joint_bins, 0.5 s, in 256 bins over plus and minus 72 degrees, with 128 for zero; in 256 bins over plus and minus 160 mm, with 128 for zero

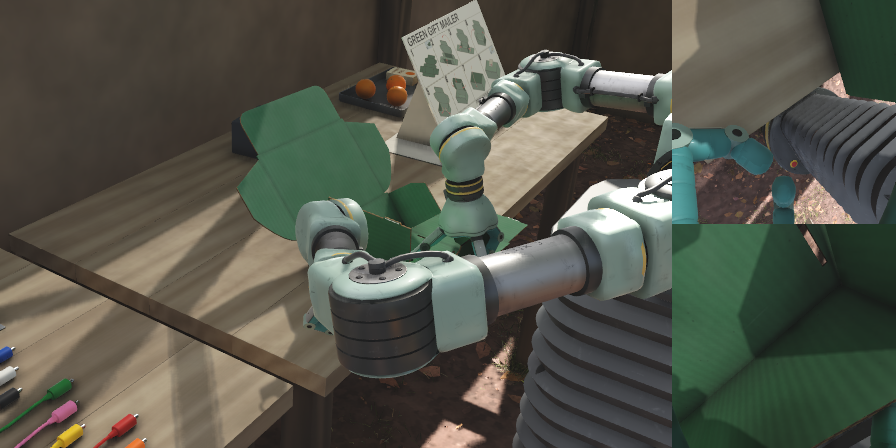R joints 81 20 -96 109 -122 105 42, 374 -48 796, -21 -5 -98, -95 -23 21, 87, tips 0 -116 124, 17 10 108, -17 10 108. L joints 82 63 -98 115 -102 69 -60, 425 232 817, 2 -42 -91, 3 -91 42, 83, tips 0 111 127, 16 -9 108, -16 -10 108. Torso joints 298. Base. Camera -67 1107 1539, 46 -75 -48, -84 -55 5

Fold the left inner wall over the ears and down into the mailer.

128 128 128 128 128 128 128 149 128 128 128 128 128 128 128 128 128 130 123 133 125 139 123 132 151 128 128 128 128 128 128 128 128 128 127 128 128 128
